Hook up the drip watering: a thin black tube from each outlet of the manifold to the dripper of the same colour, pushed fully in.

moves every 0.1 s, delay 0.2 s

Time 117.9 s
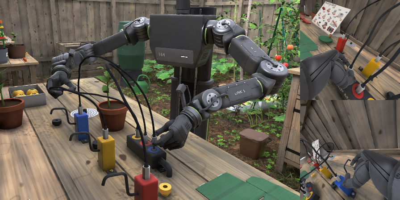C518 R435561454569542441435500424014t514521591i514559591m505537562r492534555l482533550e425547573 L505579407413548503500495600003t514472590i515451591m506463553r491464547l482465543e606548470

L500504502491501501500
L499504503492501501500t501490495i502509495
L498504503t501488494i502510494
L499504504t500486493i502512493
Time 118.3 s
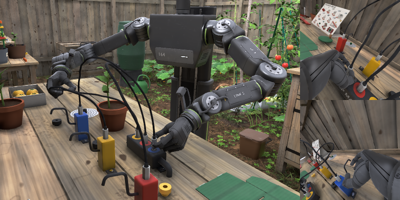C518 R435560455569542441435500424014t514521591i514559591m505537562r492534555l482533550e425547573 L505581407412548501501499600003t515472590i515451591m506463553r491464547l482465543e606550471

L501503504t501485492i503514491
L502503503t501483491i503516490
L503503500t501482490i503518488
L501503499i504518487
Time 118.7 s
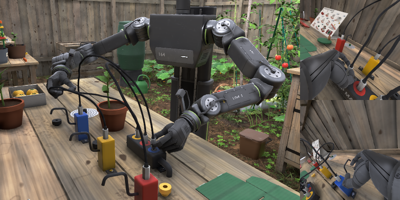C518 R435561455569542441435500424014t514521591i514559591m505537562r492534555l482533550e425547573 L504581408412547500502504600002t516471589i517451591m506463553r491464547l482465543e606553472

L500502499
L499502501
L500502502
Le499500499
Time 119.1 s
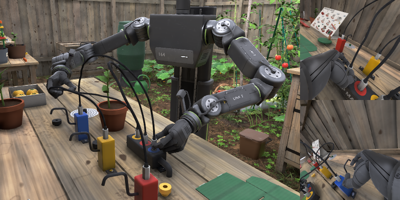C518 R435561455569542441435500424014t514521591i514559591m505537562r492534555l482533550e425547573 L505582408412547500502504600001t516470589i515451591m506463553r491464547l482465543e606553472

hold
hold
hold
hold
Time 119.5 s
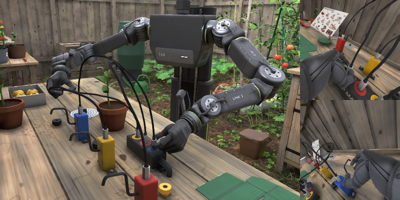C518 R435561455569542441435500424014t514521591i514559591m505537562r492534555l482533550e425547573 L505582408412547500501504600001t516470589i515451591m506463553r491464547l482465543e606553472

Lt500491496i502510494
L501501501t501500500i500501500
Lt500501500i500499500
L501500500t500502500i500499500
L501495500t499502500i500498500
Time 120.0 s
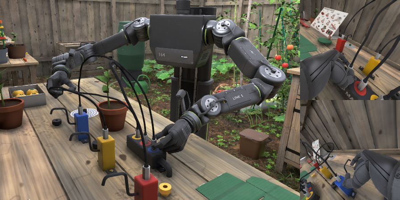C518 R435560455569542441435500424014t514521591i514559591m505537562r492534555l482533550e425547573 L505582408412548500502504600002t516471589i515450591m506463553r491464547l482465543e606553472

L502490501501500500500t499502500i499498500
L503485501502500500500t499504500i499496500
L503485500503500500500t500503500m500500501r500500501l500500501
L502489501t500502501m500501505r500500503l500500502
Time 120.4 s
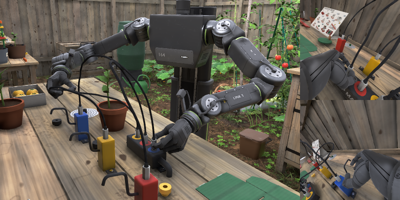C518 R435561454569542441435500424014t514521591i514559591m505537562r492534555l482533550e425547573 L505581408412548500502503600006t516474590i515448592m506463553r491464547l482465543e606552472

Lt499500501i500499500m500502506r501503504l500501502
L501498501t499500501m500501506r500501505l501502505
Lm500500505
Lr500500503l500500503
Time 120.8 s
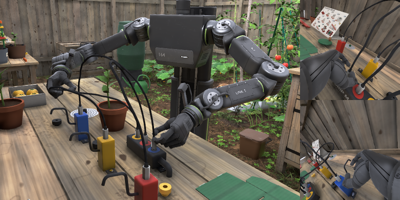C518 R435561455569542441435500424014t514521591i514559591m505537562r492534555l482533550e425547573 L506577408412548501501500600010t515477590i514445592m506464557r491465549l482466545e608549471

Lr500501502l500500502
L500499501t500495500i501505500m500499501r500500502
L499499501500499500500r500500502
L498499501i501505500
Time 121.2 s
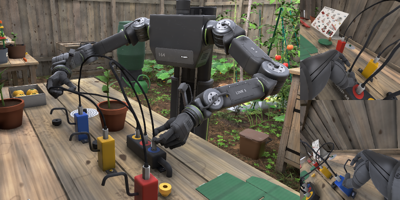C518 R435561454569542441435500424014t514521591i514559591m505537562r492534555l482533550e425547573 L506577407412548501502500600010t515477591i514444592m506464562r492466554l482467549e608548470

Li500505500
Li500505500
Lt500499500i500505500
L500500501t500497500i501505500
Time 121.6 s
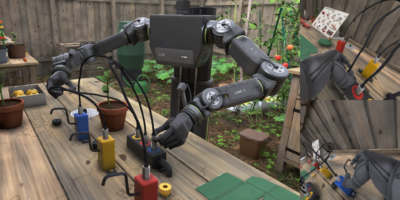C518 R435561454569542441435500424014t514521591i514559591m505537562r492534555l482533550e425547573 L505577407412548500501500600002t515472591i515451592m506463562r492466556l482467550e607549471

L500501501t500496500i501505499
L500503501t500500499i500501499
L500506501t500492496i501508495m500500499r500500499l500500499
L500509501t502485491i503514490m500500497r500500497l501500498
